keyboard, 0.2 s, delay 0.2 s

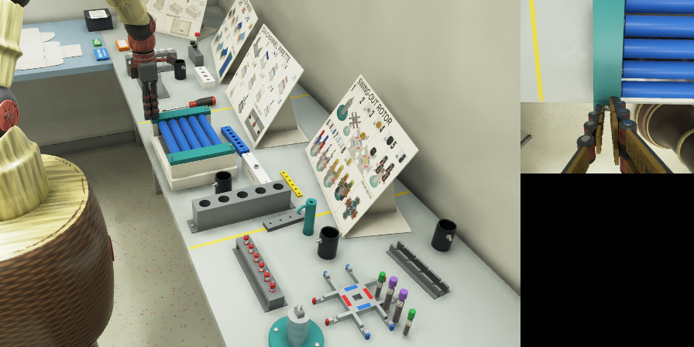R -324 762 1366, 0 100 0, 43 0 -90, 8. Base. Camera 886, 2 59 81, 100 -3 0

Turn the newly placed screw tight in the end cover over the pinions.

> d1 w3 e25 x1
